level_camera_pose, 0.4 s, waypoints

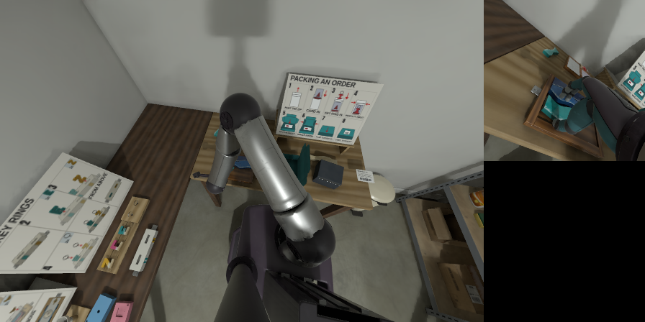R -90 791 386, 4 97 24, 19 -24 95, 48, tips 15 11 124, 24 73 126, 7 74 125, -10 43 56, -22 42 51. Base. Camera 1632, 0 88 48, 100 0 0
R478698347504597524519476595048t500500500i500500500m500500500r500500500l500500500 B500500500

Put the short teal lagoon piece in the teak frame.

R478699349505597524519476595041t499507500
